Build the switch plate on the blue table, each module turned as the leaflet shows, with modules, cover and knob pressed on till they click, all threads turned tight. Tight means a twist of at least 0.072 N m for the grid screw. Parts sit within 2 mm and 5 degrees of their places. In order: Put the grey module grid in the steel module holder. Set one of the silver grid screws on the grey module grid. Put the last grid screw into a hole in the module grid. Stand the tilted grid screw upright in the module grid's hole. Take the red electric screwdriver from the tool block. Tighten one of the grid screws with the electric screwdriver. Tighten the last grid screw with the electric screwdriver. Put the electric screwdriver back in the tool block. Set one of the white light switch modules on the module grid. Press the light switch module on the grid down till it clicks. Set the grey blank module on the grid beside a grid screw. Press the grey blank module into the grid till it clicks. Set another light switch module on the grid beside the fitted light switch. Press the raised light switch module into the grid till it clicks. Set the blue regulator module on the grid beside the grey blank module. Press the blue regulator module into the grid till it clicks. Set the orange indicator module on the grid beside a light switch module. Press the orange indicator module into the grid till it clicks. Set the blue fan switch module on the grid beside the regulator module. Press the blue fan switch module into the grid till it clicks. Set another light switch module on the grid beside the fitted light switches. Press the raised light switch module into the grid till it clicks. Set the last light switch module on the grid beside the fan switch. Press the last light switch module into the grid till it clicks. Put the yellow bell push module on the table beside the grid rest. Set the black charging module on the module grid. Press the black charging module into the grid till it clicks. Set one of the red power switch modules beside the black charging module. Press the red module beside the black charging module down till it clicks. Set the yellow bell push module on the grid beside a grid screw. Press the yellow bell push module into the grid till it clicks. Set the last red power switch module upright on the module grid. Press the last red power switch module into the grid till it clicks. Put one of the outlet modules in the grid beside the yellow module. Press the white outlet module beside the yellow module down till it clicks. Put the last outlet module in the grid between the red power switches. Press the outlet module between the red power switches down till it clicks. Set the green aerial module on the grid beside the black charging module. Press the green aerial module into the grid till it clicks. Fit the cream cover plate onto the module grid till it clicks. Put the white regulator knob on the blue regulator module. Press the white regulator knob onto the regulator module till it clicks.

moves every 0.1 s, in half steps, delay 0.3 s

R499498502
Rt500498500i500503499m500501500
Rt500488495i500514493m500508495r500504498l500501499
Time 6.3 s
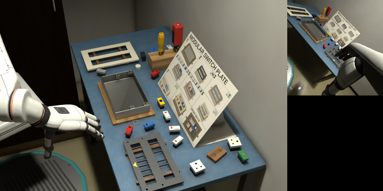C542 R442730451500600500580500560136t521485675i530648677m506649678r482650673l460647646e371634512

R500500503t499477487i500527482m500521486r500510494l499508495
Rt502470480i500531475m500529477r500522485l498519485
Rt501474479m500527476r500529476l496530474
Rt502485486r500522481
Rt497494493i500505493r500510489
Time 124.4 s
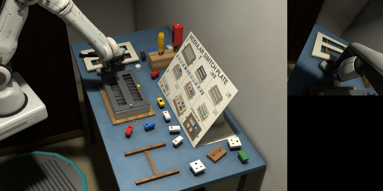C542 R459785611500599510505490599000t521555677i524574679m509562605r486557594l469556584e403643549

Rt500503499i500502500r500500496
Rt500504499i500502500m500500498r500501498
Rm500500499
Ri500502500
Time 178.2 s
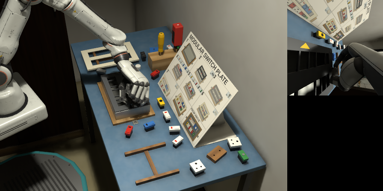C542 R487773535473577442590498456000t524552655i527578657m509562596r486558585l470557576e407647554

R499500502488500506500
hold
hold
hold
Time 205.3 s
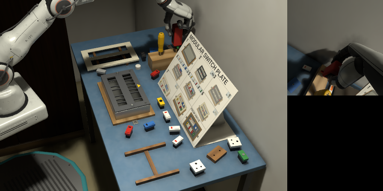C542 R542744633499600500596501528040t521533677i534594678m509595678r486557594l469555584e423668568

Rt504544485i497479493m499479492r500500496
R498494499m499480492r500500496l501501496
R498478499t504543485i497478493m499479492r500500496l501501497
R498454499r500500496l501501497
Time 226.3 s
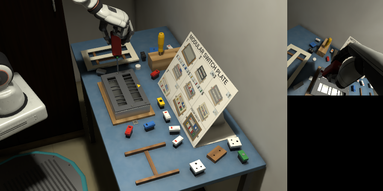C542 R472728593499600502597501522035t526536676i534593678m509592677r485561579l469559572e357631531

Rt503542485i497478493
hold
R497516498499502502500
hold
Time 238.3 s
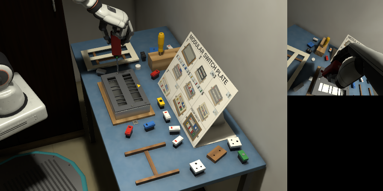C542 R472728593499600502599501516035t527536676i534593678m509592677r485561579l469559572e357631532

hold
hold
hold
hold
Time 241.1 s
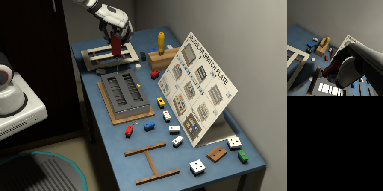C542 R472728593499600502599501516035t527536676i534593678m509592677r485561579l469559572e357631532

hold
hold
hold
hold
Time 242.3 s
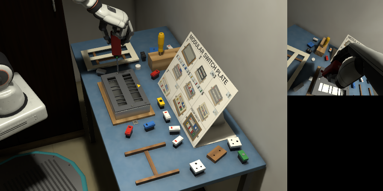C542 R472728593499600502599501516035t527536676i534593678m509592677r485561579l469559572e357631532

hold
hold
hold
hold
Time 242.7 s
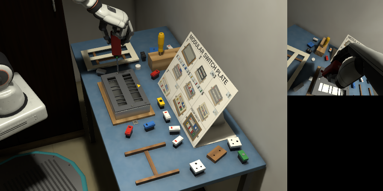C542 R472728593499600502599501516035t527536676i534593678m509592677r485561579l469559572e357631532

hold
hold
hold
hold
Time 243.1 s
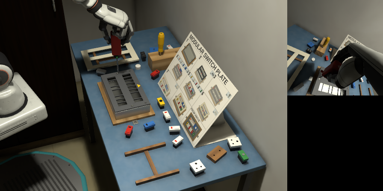C542 R472728593499600502599501516035t527536676i534593678m509592677r485561579l469559572e357631532

hold
hold
hold
R498512496
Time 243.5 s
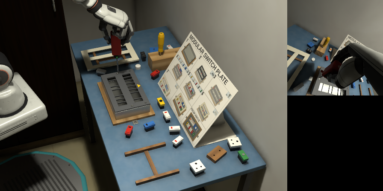C542 R472728593499600502599501516035t527536676i534593678m509592677r485561579l469559572e357631532

R498508496
R497502498
R498498499
R498496499
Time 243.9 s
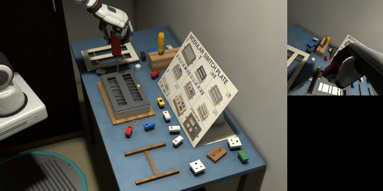C542 R472728593498600502599501516035t527536676i534593678m509592677r485561579l469559572e357631531

hold
hold
hold
R498496499
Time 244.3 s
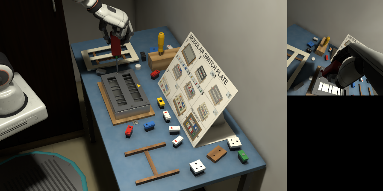C542 R472728593498600501599502516035t527536676i534594678m509592677r485561579l469559572e357631531

R497494498
R498494496501500498500
R498496496
R497502498
R498504499
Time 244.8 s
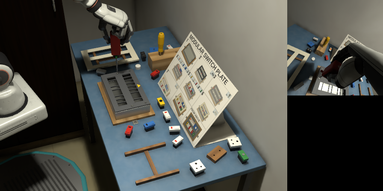C542 R471728593499600502599501516035t527536676i534594678m509592677r485561579l469559572e356631531

R500506500
R500506500
hold
hold
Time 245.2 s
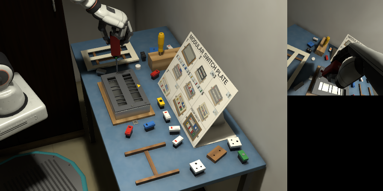C542 R471729593499600502599501516035t527536676i534594678m509592677r485561579l469559572e356631531

R500506497
R500512497
R498514496
R498516496
hold
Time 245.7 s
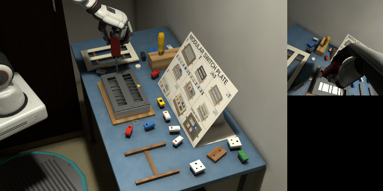C542 R471729593499600502599501516035t527536676i534593678m509592677r485561579l469559572e356631531

hold
hold
R497516498
hold
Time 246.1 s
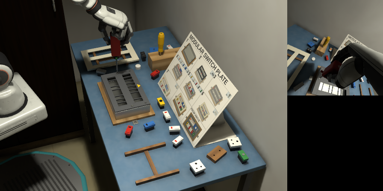C542 R471729593499600502599501516035t526536676i534593678m509592677r485561579l469559572e356631531

hold
hold
Rt512542485m498476490
hold
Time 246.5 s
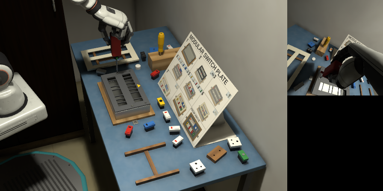C542 R471729593499600502599500517035t519537676i535592678m510595678r485561579l469559572e356631531

R499514494499506502500t516542485
R500498500500500500500
Rt518543484m497475490
hold
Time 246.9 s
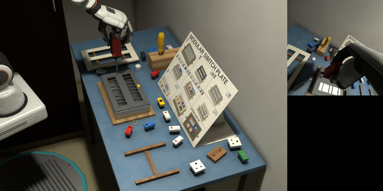C542 R471729593499600502598500518035t517537676i535591678m510595678r485561579l469559572e356631531

Rt518543484i496480493
hold
R501500498500498500500t520544484
R501500498500484500500
R500500500500474500500
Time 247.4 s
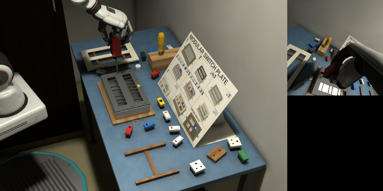C542 R471729593499600502598500520035t518537676i535591678m509595678r485561579l469559572e356631531

R500500500500472500500
R500500500501476498500t515544483i496478492m499479491
R500500500503484500500
R500496500503492500500m500482492
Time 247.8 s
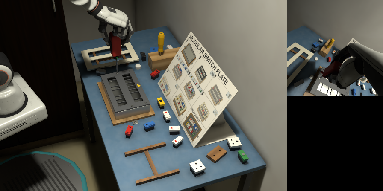C542 R471729593498600501593501536035t525536676i534593678m508592678r485561579l469559572e356631531

R501490498t508544484i497476492
R500478497501502498500
R500460497
R514434501t496543484i498477492
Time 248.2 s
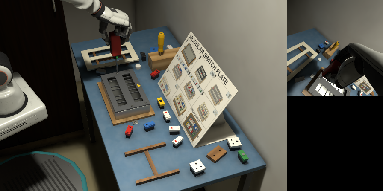C542 R471729593498600501588501548035t530536676i533594678m508590677r485561579l469559572e357631532

R546402504501504498500
R575418502499506502500
R604462506500506503500
R622482509500506503500t500542484i497477493m500480491
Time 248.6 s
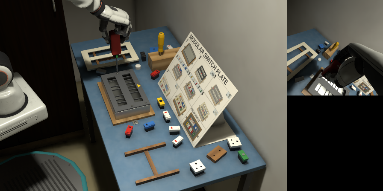C542 R474720594500600502588499548034t531537676i533594678m508590677r485561579l469559572e357631532

R623494515500506500500
R620498525500506497500t502542484
R617500543500506497500
R610500560500506497500
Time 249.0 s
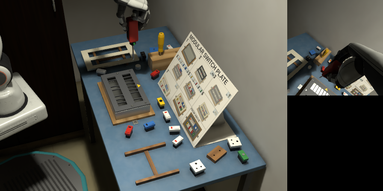C542 R497711596497600501590502544035t527537676i534594678m509592678r485561579l469559572e378633540

R596500572500506497500t503543484
R584498576501506496500
R569502575501506496500
R559506572
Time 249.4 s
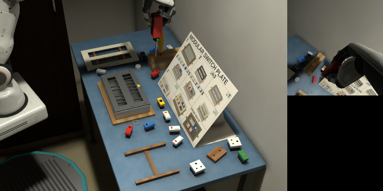C542 R522712606496600500592503540035t528537676i534594678m509592678r485561579l469559572e403644551

R554520569502504497500
R552542565502504497500t503543484m498480491
R538554547
R517544525
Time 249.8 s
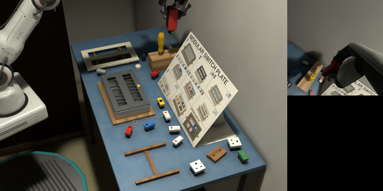C542 R538713622497600500593503537035t529537676i534594678m509592678r485561579l469559572e420661562

R504524505
R498506499
hold
Rt503543484i497476492
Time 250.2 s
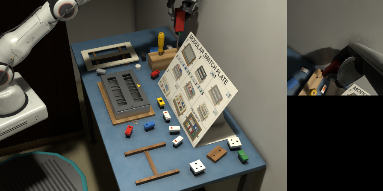C542 R545724631497600500593503535035t531537676i533594678m508591677r485561579l469559572e425670566

hold
R494498501501496498500
R491502506503484500500
R490504507503482500500
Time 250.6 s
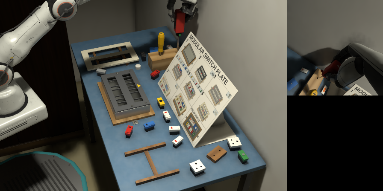C542 R545724631498600501593502535034t532537676i533594678m508590677r485561579l469559572e425669566

R495504504
R497502500
R497504498
R497510498
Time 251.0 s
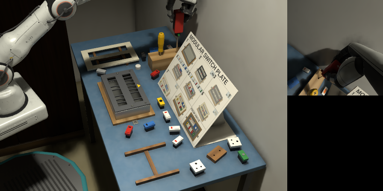C542 R543726632498600502590501544034t533537676i532594678m508589677r485561579l469559572e425668565

R498516499500498500500
R498526499
R498540499
R498546499
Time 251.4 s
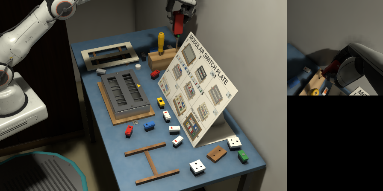C542 R543728632498600502590501544034t533537676i532594678m508589677r485561579l469559572e425668565

R498548499t500543484m500483492
R498540499
R498528499
R498512499
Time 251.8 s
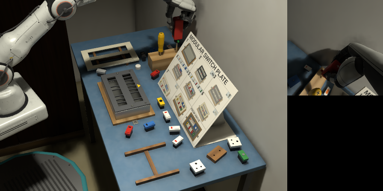C542 R544738632498600502589501545034t533537676i532594678m508589677r485561579l469559572e425668565

R497504498
hold
R498500499
hold
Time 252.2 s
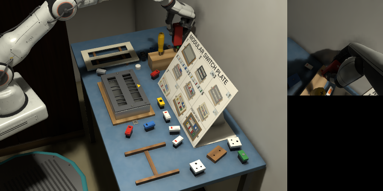C542 R544744632498600502589501545034t533537676i533594678m508590677r485561579l469559572e425669565

hold
R498502499t500533490i498482495m500487495
Rt500511497i499494498m500496498
Rt500499500i500501500m500501500
Rt500499500i500501500m500501500
Rt500499500i500502500m500502500
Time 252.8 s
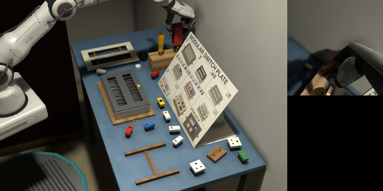C542 R543744632498600502589501545034t533536676i532595678m508590677r485561579l469559572e425669565

Rt500499500i500502500m500502500
Rt498496500i500506500m500507500r500499502l500499502
R498496499t493491500i501510500m500514500
R498482499t491488500i501513500m500517500r500497508l501497507
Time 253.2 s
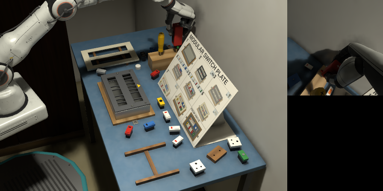C542 R544744632498600502589501545039t533534676i532597678m508592677r485561579l469559572e425669565

R498466499t492492500i501508500m500512501r500498505l501499504
R497448498r501496506l502498508
R497436498t497500500r500499507
R498432499m501501500l501499506
